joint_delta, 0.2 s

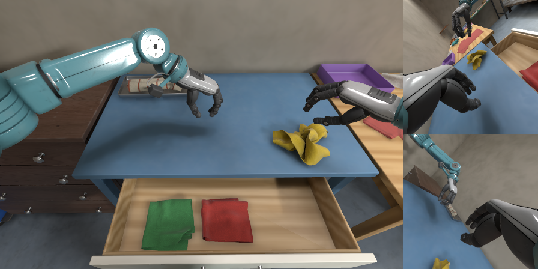R joints 68 86 -65 118 132 -17 -50, 518 -266 966, 40 41 -82, 57 58 58, 23, tips 15 28 125, 21 65 125, 4 66 125. L joints 96 19 -84 72 104 -57 -34, 585 -9 906, 1 -7 -100, -17 98 -7, 22, tips 15 -28 124, 21 -65 125, 4 -66 126. Torso joints 218. Base. Head 0 49. Camera 185 0 1268, 66 0 -75, 0 -100 0

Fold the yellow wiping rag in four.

R499500500499503500497501t500499500i500500500m500500500 L500499500500500500500501t500500500i500500500m500500500 B500499500
